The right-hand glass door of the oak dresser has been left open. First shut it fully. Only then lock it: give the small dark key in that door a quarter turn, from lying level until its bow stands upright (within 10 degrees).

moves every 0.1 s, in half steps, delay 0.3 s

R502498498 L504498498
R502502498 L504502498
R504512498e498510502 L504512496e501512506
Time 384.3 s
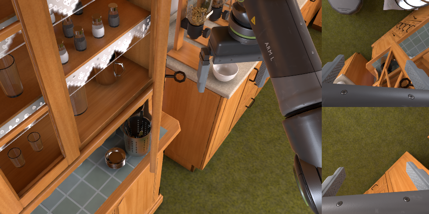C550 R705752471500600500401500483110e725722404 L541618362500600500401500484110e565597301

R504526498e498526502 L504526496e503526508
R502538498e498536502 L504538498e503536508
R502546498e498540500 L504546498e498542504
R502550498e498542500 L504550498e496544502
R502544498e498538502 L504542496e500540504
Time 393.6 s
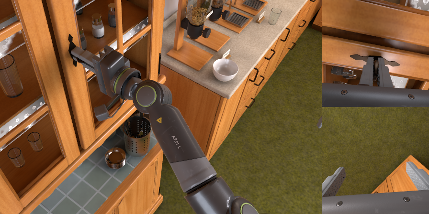C550 R705787470500600500401500483110e725757405 L458627393419500558490402486007e542653304

L498498500589500436500
L498498500587500438500
L498496500575500445500
L498496500562500456500
L498496500538500472500
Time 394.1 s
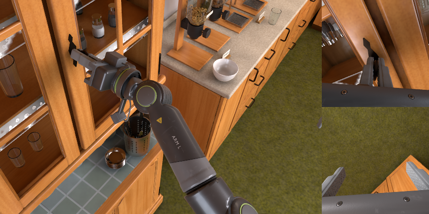C550 R705787470500600500401500484110e725757405 L458627393419500558447459426007e542653304

hold
hold
L498496500502500498528
hold
hold
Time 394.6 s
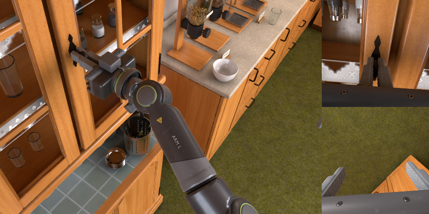C550 R705787470500600500401500484110e725757405 L458627393419500558442502419007e542653304

hold
L506498497
hold
L511492493502500500540
L519486488500498500540
L528478481498498498540
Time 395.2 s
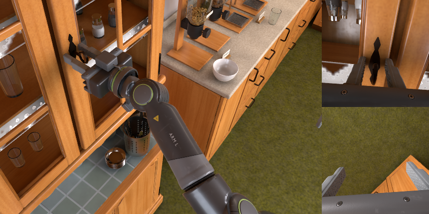C550 R704787471500600500401500483110e725757405 L456628394419500558442503419035e542652305

L542470474498496496540
L553464469499496494532
L563460464499496494500
L567460464497496494500
L563468468
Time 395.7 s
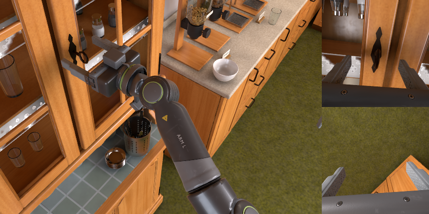C550 R705787471500600500401500484110e725757404 L461624391418502557443503418085e543652302

L556476473498498498500
L542480476498498498500
L532484479
L521492488500500498500
L510496495
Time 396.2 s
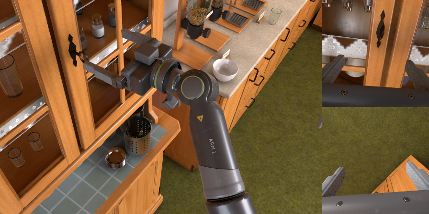C550 R705787470500600500401500484110e725757405 L478614382416506554446504416110e547650294

hold
hold
L504498496
hold
hold
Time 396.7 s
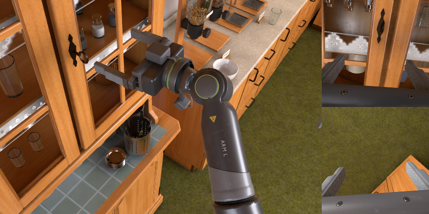C550 R705787471500600500401500483110e725757405 L482612380416508554447505416110e548648292

hold
hold
hold
hold
hold
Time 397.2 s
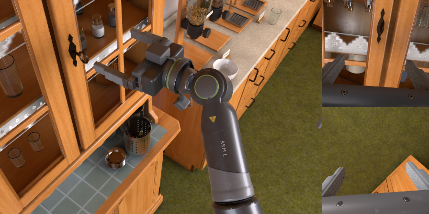C550 R705787471500600500401500483110e725757405 L482612380416508554447505416110e548649292

hold
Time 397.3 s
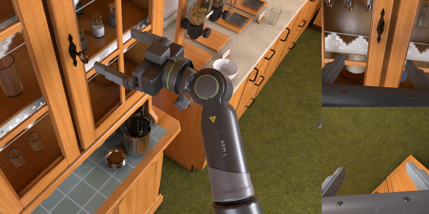C550 R705787471500600500401500483110e725757405 L482612380416508554447505416110e548649292

hold
hold
hold
hold
hold
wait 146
done
